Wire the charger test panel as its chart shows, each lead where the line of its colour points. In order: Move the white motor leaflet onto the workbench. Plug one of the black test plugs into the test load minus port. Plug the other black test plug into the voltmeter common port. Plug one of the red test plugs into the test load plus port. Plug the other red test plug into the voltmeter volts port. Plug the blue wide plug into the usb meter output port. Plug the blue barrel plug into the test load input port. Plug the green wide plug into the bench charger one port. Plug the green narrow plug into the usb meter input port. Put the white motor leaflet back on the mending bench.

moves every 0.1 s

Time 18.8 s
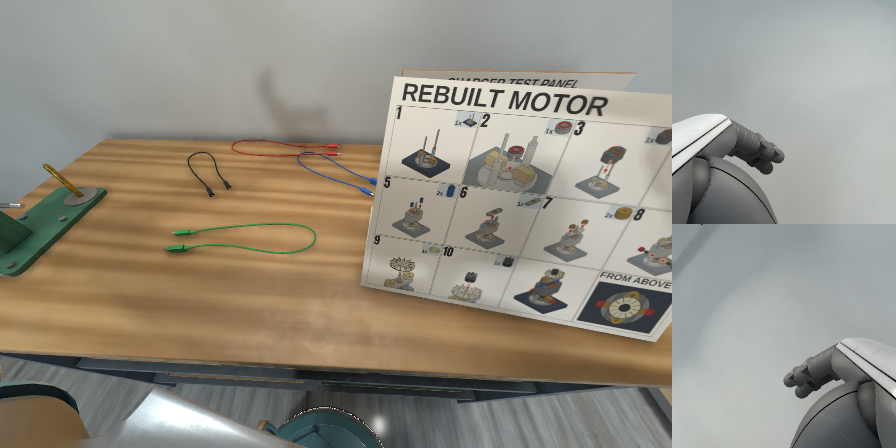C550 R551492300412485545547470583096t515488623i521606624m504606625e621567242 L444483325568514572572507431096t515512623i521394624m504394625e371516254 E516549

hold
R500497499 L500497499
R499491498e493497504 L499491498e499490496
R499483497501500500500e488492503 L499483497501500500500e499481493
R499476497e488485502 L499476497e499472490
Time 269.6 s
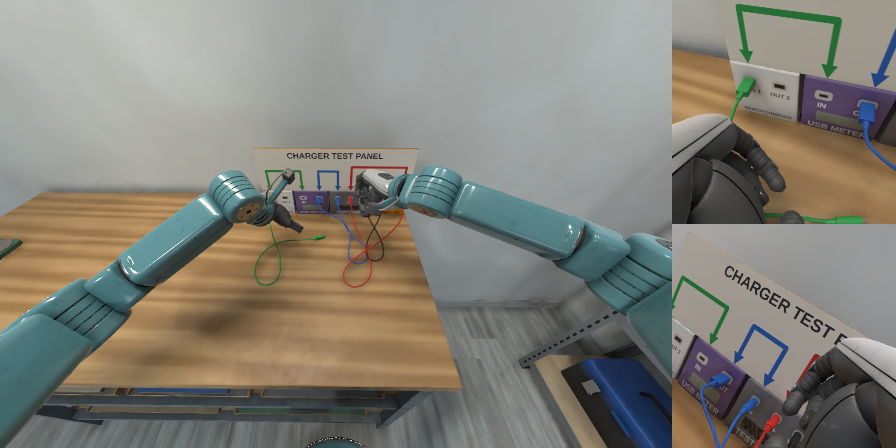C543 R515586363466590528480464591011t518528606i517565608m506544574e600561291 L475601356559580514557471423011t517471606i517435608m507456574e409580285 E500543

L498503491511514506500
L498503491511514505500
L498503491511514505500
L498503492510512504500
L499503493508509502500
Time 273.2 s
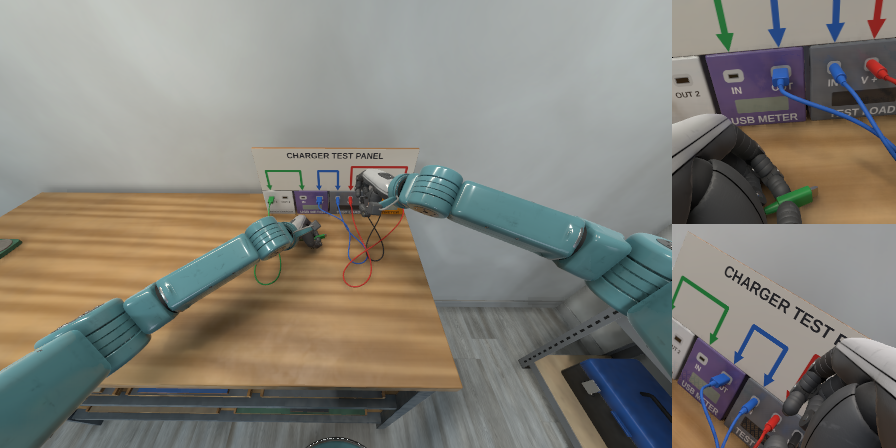C543 R515586363466590528480464591011t518528606i517565608m506544574e600561291 L488619363555582518532500405000t518464606i519445607m507456568e415588282 E500543

Lm500500497
hold
L500497500m500500497
L500488500
L500474501498498499500t500494497i501506497m500499498
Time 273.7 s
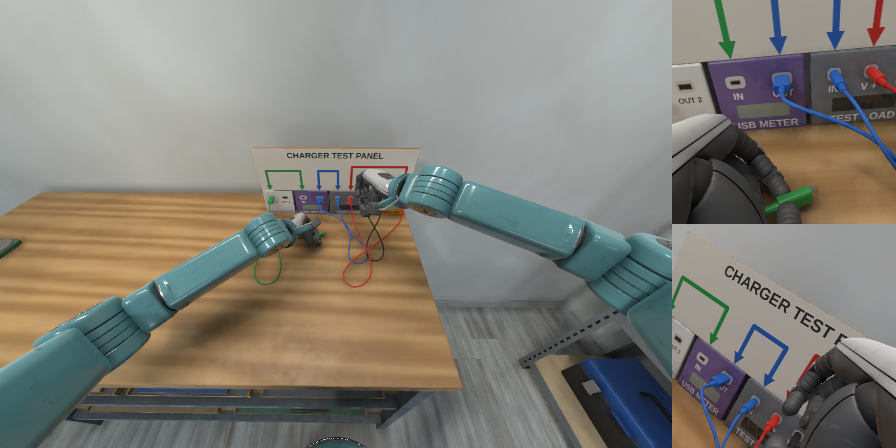C543 R515586362466590528480464591011t518528606i517565608m506544574e600561291 L488616362554582518532500405000t518464606i519445608m507456564e415587282 E500543

L499463502495495498500t500497498i501503498m500499498
L499459503491492497500m500499499e505480516
L499461503488490495500e508479517
L498469503487489494500m500500501
L497481503487488493500
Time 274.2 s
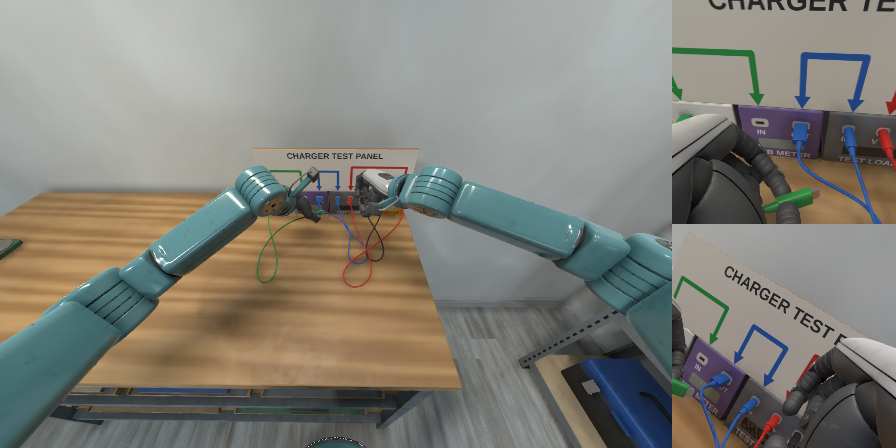C543 R515586363466590528480464591011t518528606i517565608m506544574e600561291 L488597364559580513547479414000t518464605i519445607m507455563e418579290 E500543

L495490503487488493500
L496497502488488492500
L495500502488488492500
L495502502489488491500
L495502502489487491500
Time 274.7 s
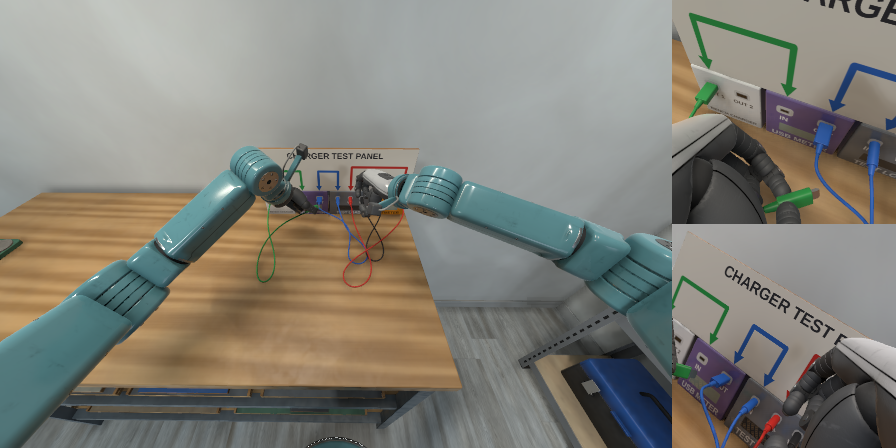C543 R515586363466590528480464591011t518528606i517565608m506544574e600561291 L485596365569572510559454433000t518464605i519445607m507455564e422577292 E500543

L495503502489487490500
L496502502490488490500
L496502502491488489500
L495502502491488489500
L495502501491488488500
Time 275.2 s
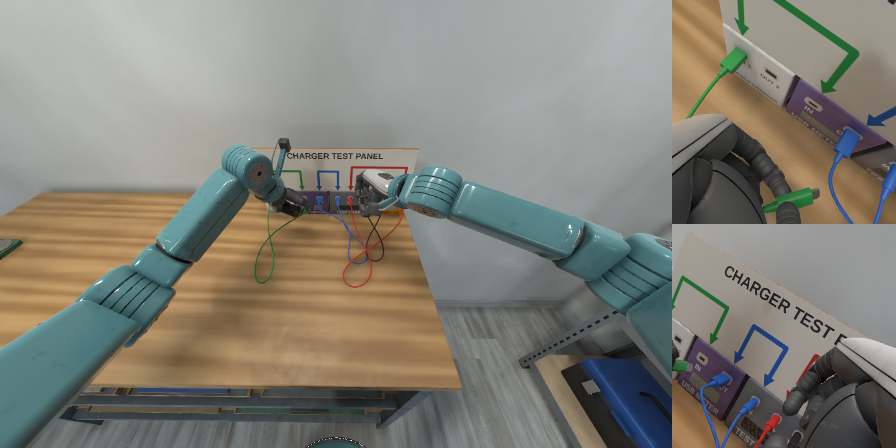C543 R515586363466590528480464591011t518528606i517565608m506544574e600561291 L483596366579559515559432458000t518464605i519445607m507455564e424579292 E500543

L495502501492488488500
L496503501493488488500
L496502501493488487500e496507494
L496503501494488487500
L495502501495488487500
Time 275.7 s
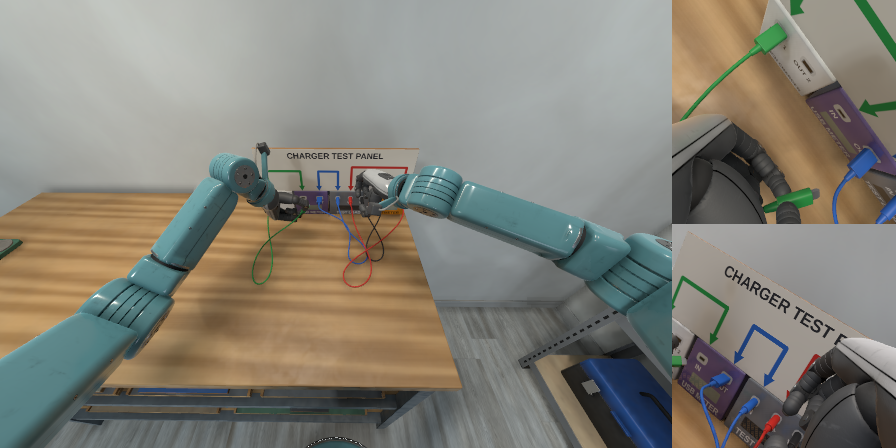C543 R515586363466590528480464591011t518528606i517565608m506544574e600561291 L482597367586544526550416478000t518464605i519445607m507455564e423583289 E500543

L496502500495488486500
L496502500495488486500
L496503501496488486500
L496503501497488486500
L496503500498488485500
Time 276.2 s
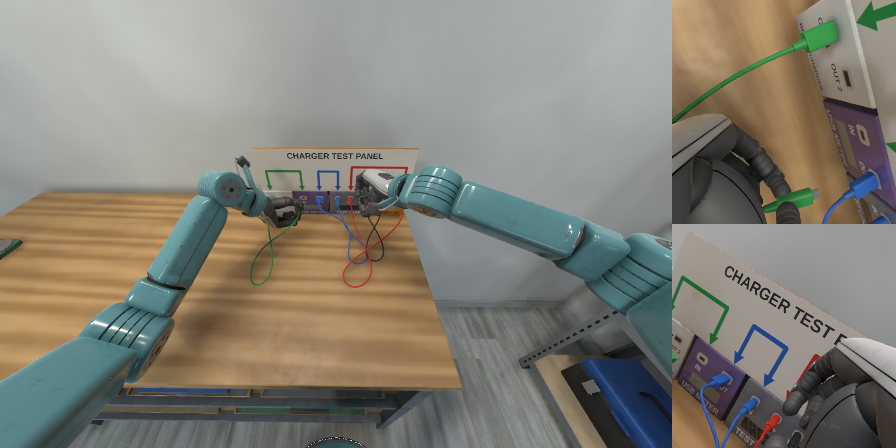C543 R515586363466590528480464591011t518528606i517565608m506544574e600561291 L479598368587522544527404495000t518464605i519445607m507455564e422590283 E500543

L497504503498488486500
L498506510499490488500t501497499
L498508516499492490500
L499509520
L500508521
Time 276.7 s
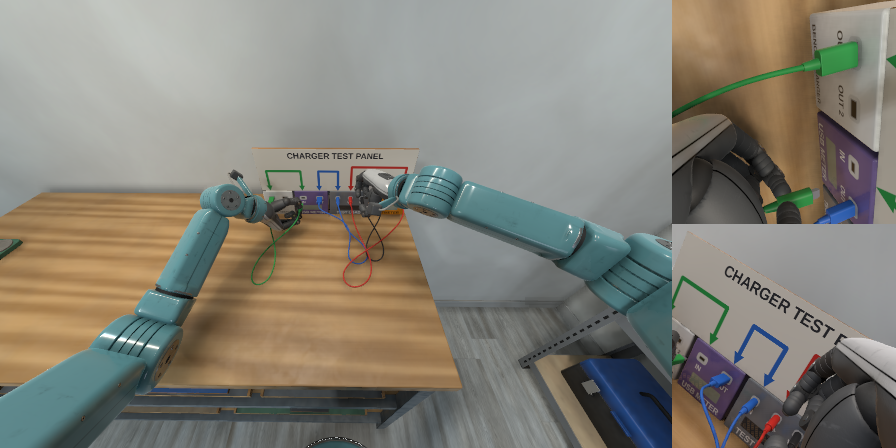C543 R515586363466590528480464591011t518528606i517565608m506544574e600561291 L478600374583508556510401499000t518464606i519445607m507455564e426594280 E500543

L500507520t501496499
L500506516500499500500t501497499
hold
hold
hold
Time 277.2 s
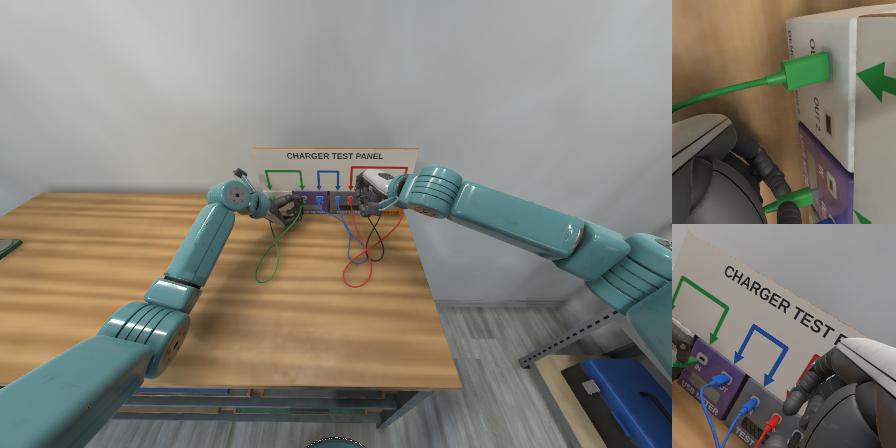C543 R515586363466590528480464591011t518528606i517565608m506544574e600561291 L478603381582508556510400499000t518464606i519445607m507455564e428591284 E500543

L500500500
L500500501t501494498i500506497m500501501
L500500503499500500500t502490495i502510494
L500500504498500500500t502487493i503512492
L500500504498500500500m500499499
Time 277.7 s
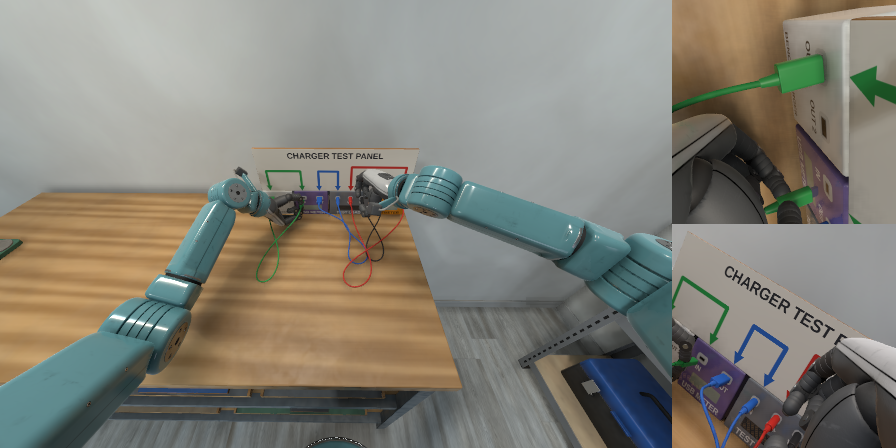C543 R515586363466590528480464591011t518528606i517565608m506544574e600561291 L478603382582509556510401501000t518464606i519445607m507456564e429590285 E500543

L500500503498500500500t502486493
L500500503
L500500502499500500500
hold
hold
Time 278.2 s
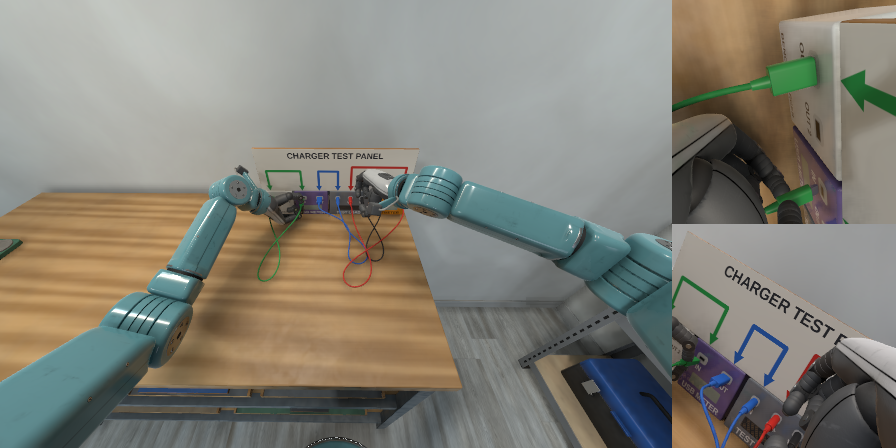C543 R515586363466590528480464591011t518528606i517565608m506544574e600561291 L478603383582510556510401503000t519463606i519445607m507455563e429588287 E500543

hold
hold
L501500500502503502500
L501500501504505504500
L500499502504504503500
L500499502
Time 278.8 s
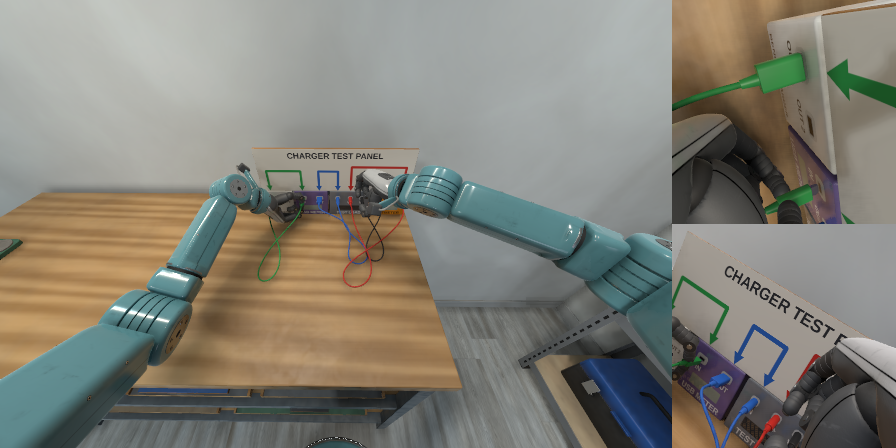C543 R515586363466590528480464591011t518528606i517565608m506544574e600561291 L478603383585511552514401498000t519463606i519445607m507455563e429587287 E500543

L500500503
L500501504
Lt502485491i503514491m500500499
Lt503483489i504516489
Lt503480487i504519487
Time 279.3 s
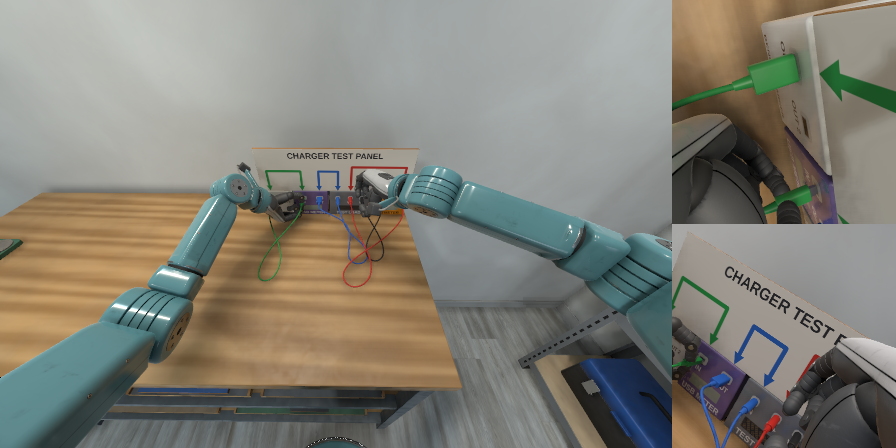C543 R515586363466590528480464591011t518528606i517565608m506544574e600561291 L478603384585511552514401498000t518463606i519445607m507455563e430587288 E500543

L500500502t503478485i505521485
Lt504475482i506523482
Lt504473479i506524479
Lt505473479
hold
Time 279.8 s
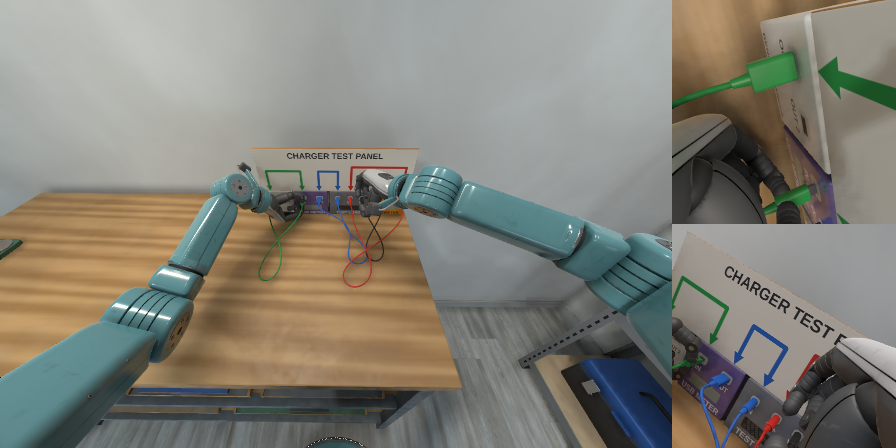C543 R515586363466590528480464591011t518528606i517565608m506544574e600561291 L479603384585511552514401498000t518463606i519446608m507455562e430587288 E500543

hold
hold
hold
L498499503
L498499505
L497499506
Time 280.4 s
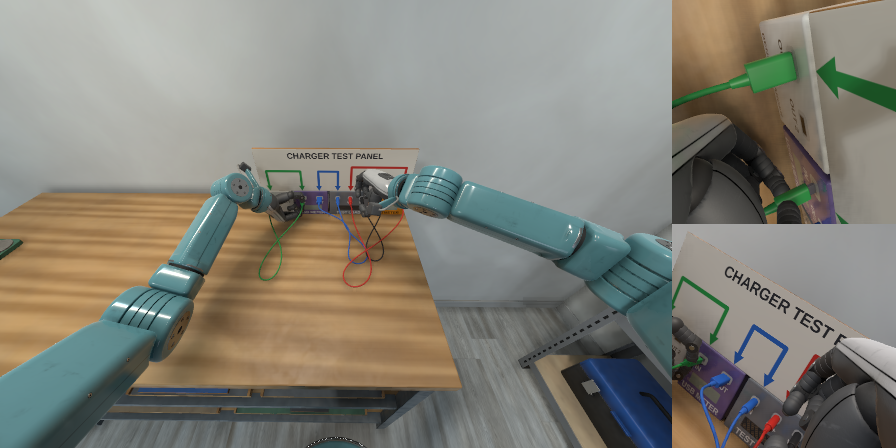C543 R515586363466590528480464591011t518528606i517565608m506544574e600561292 L479603385585511552514401498000t518463606i519446608m507455562e430586289 E500543

L497498507
L496498508
L496498509
hold
L496497507
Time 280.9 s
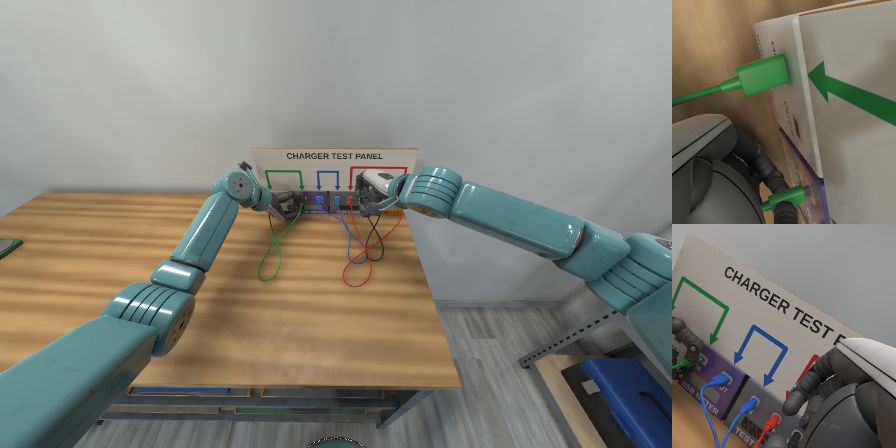C543 R515586363466590528480464591011t518528606i517565608m506544574e600561292 L478603386585511551514401498000t516462606i519445608m507455562e430585290 E500543

hold
hold
L497496507
L497495507
L496494508
